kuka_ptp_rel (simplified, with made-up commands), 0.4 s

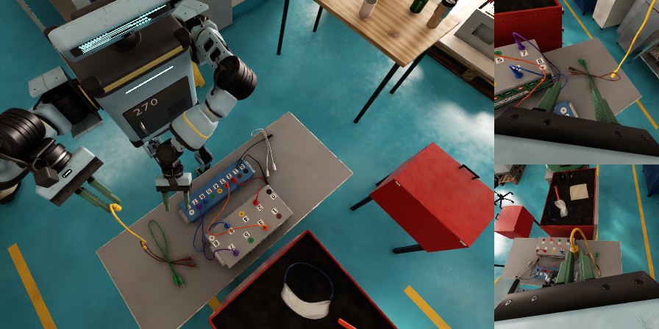R joints 123 56 -65 110 90 -95 40, 444 -263 591, 66 17 -73, 26 -96 1, 11. L joints 118 -8 -120 102 -133 48 -79, 419 -171 238, 57 -44 -70, -61 -79 0, 56. Torso joints 514. Base. Camera 734 -132 1149, -29 26 -92, 63 77 2

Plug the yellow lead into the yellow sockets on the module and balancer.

R: PTP_REL {A1 9.96, A2 -8.29, A3 0.27, A4 -15.83, A5 1.89, A6 -6.32, A7 -5.96}
R: GRIP(0.0)
L: PTP_REL {A1 1.21, A2 -1.89, A3 0.78, A4 -4.14, A5 4.42, A6 -4.07, A7 -5.59}
L: GRIP(59.5)
